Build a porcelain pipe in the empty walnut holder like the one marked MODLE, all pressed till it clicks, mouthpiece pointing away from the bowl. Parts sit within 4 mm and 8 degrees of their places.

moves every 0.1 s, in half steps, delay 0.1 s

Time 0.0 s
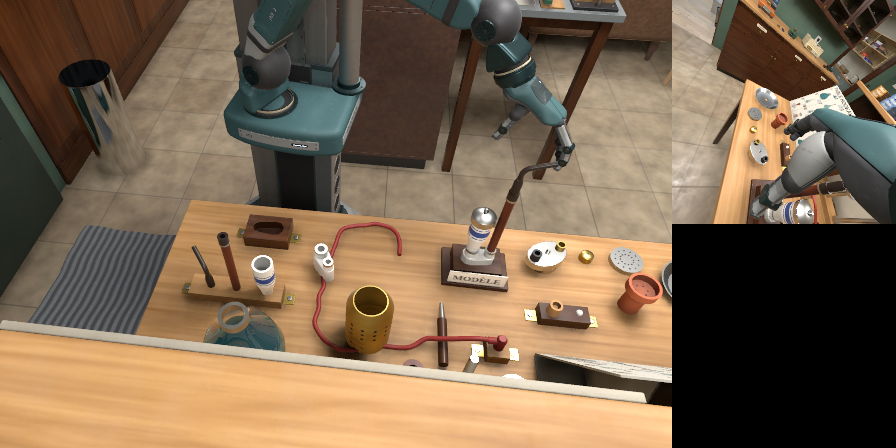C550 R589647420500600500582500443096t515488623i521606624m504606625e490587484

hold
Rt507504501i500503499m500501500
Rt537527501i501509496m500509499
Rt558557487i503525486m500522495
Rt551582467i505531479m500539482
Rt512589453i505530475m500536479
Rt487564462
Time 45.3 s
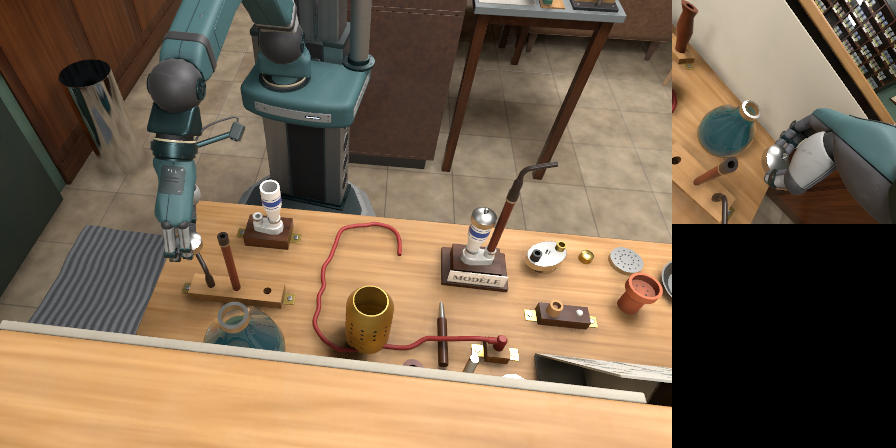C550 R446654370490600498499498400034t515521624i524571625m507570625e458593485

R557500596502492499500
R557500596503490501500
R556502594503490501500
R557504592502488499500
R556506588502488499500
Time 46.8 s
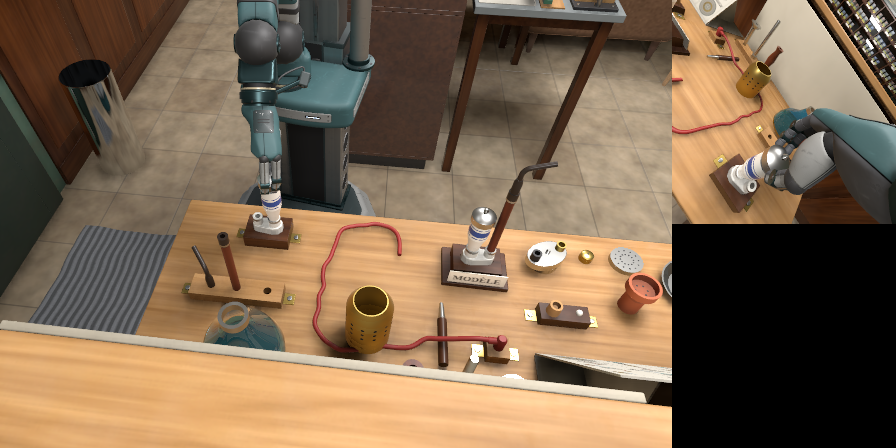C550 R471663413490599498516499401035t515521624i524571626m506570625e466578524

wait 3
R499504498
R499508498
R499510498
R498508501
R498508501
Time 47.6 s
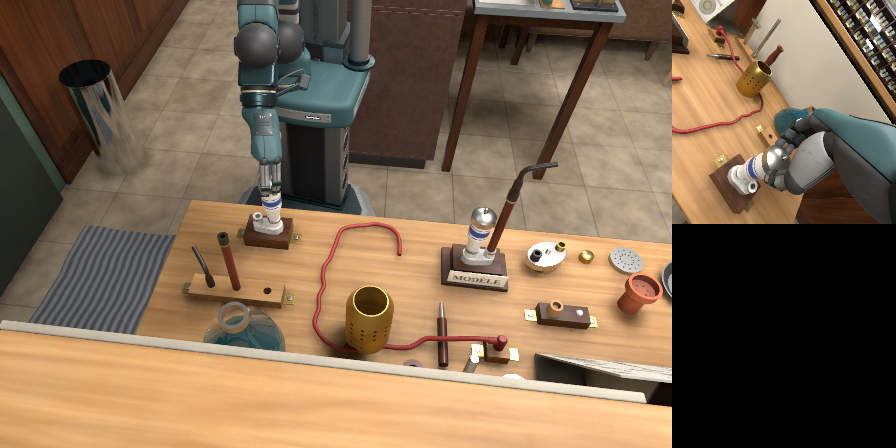C550 R471665412490599498516499401035t515521624i524571626m506570625e466578523

R500508500
R500508500
R500506500
hold
hold
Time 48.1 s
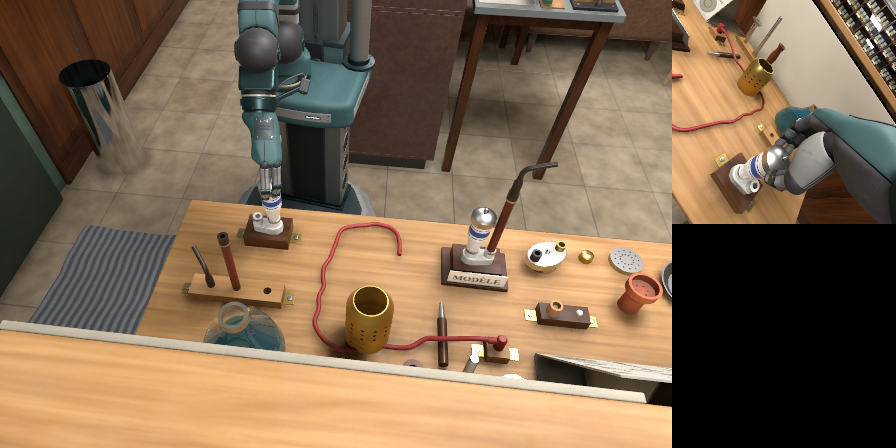C550 R471667412490599498516499401035t515521624i524571626m506570625e466578522

hold
R501504502
R500508500
R500510500
R500508500
R500510500t503530491i498483496m500486495
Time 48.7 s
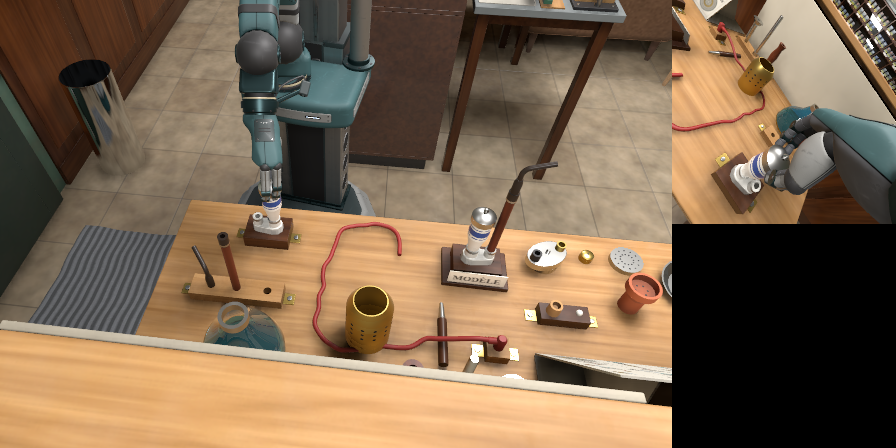C550 R471668412490599498516499401035t515521624i524571625m506570625e466578522

R500514500t504534489i498481495m500485494
R500516500t504538486i497479494m500483493
R500518500t505539485i497479493m500482493
hold
hold
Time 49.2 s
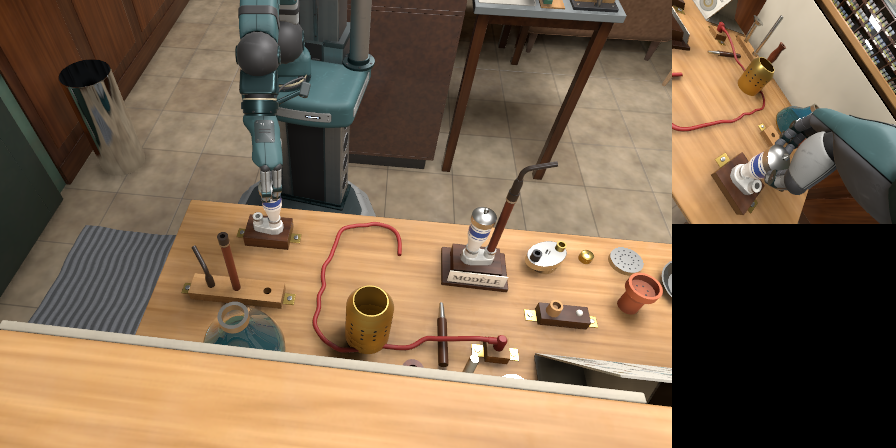C550 R471668412490599497516498401034t514521624i524570625m506570625e466578521

R501512502
R501510502
R500506500
R500502500
hold
hold
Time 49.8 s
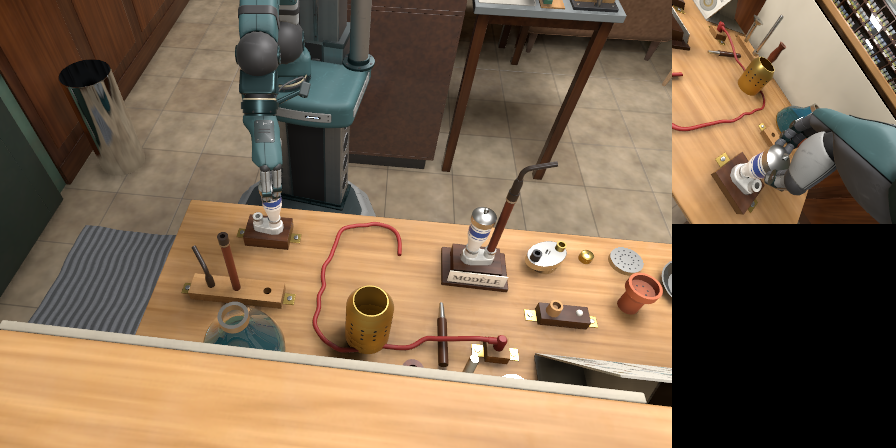C550 R471668412490599497516499401034t514520624i524570625m507569624e466578521

R500500500
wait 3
Rt505535488i497482495m499485495
R500502500t502515497i499493498m499494498
Rt500499500i500501500m500501500
R500504500
R500502500
R498486501t501507500i499499500
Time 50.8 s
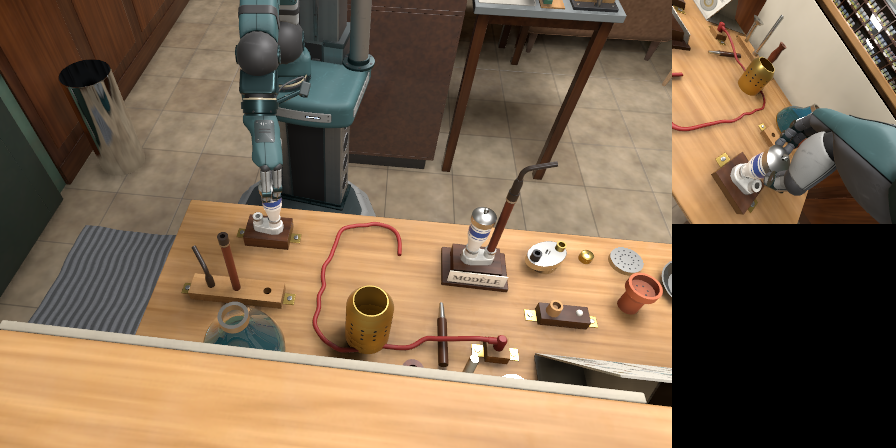C550 R471668412490599498516499401038t514518624i524572625m507571625e466578521

R498466501t502514498i499496499m499496499
R499446498t502523496i499491498m499492498
R498434494501498502500t502523494i499489498m499491497
R488444468497492508500t499493501i500502501m500503501
R477466436494484517500t499486503
